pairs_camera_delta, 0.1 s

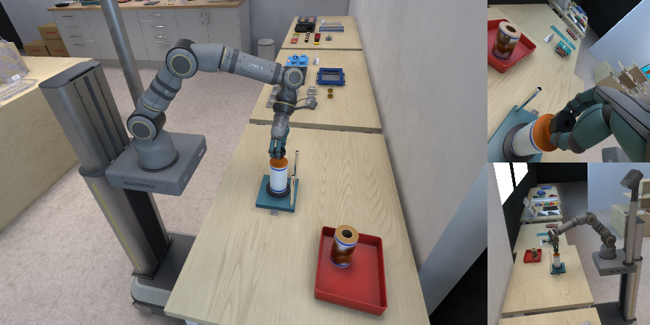R 111 -35 860, 6 77 63, -48 58 -66, 32, tips 14 17 104, 19 62 105, 3 61 106. Base. Camera 708, -6 -78 -63

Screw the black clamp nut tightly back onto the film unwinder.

position x=-1 y=+0 z=+0 rotation rx=+1.4 ry=+21.5 rz=+17.9 grip=-15 thumb thumb_x=+3 thumb_y=+31 thumb_z=-12 index index_x=-2 index_y=-22 index_z=-7 middle middle_x=+1 middle_y=-13 middle_z=-4 | base forward=+0 left=+0 turn_left=+0.0
